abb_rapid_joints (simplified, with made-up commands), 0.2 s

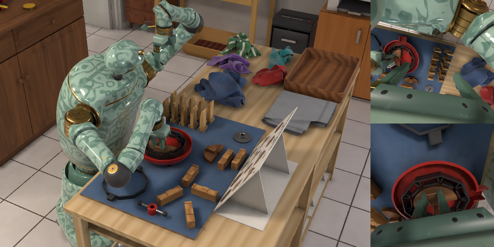R joints 101 32 -61 132 -128 127 144, 411 -78 72, 0 21 -98, -100 0 -1, 24. L joints 160 38 -70 110 -94 152 -149, 311 158 330, 0 0 -100, 0 100 0, 110. Torso joints 117. Base. Camera 1235 -1454 1297, -37 73 -57, 89 46 1
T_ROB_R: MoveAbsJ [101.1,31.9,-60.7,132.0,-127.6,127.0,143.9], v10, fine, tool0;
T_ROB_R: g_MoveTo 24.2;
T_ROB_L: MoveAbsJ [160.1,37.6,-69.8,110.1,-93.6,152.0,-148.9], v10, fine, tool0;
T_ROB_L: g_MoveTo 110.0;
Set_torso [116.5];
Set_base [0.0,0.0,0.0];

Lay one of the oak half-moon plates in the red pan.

T_ROB_R: MoveAbsJ [101.2,31.9,-60.9,131.8,-127.7,127.0,143.8], v10, fine, tool0;
T_ROB_R: g_MoveTo 35.2;
Set_base [0.2,0.0,0.0];
